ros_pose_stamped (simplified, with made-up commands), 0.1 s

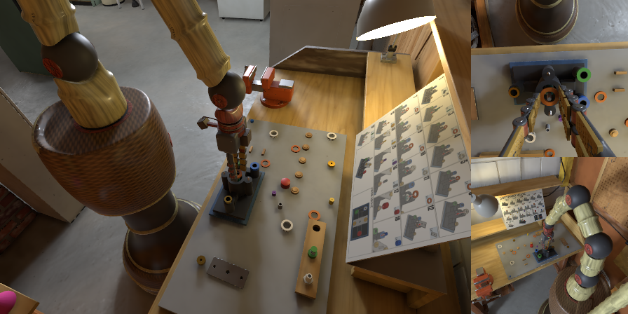R 367 -303 923, 0 0 -100, 64 77 0, 33. Base. Camera 244 -775 1522, 17 65 -74, 94 -34 -8
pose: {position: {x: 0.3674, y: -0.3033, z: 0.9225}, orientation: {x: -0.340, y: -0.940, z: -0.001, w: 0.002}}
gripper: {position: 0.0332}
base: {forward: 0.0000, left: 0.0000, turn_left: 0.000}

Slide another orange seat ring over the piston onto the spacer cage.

pose: {position: {x: 0.3667, y: -0.3033, z: 0.9130}, orientation: {x: -0.340, y: -0.940, z: 0.000, w: 0.001}}
gripper: {position: 0.0279}
base: {forward: 0.0001, left: -0.0001, turn_left: 0.000}
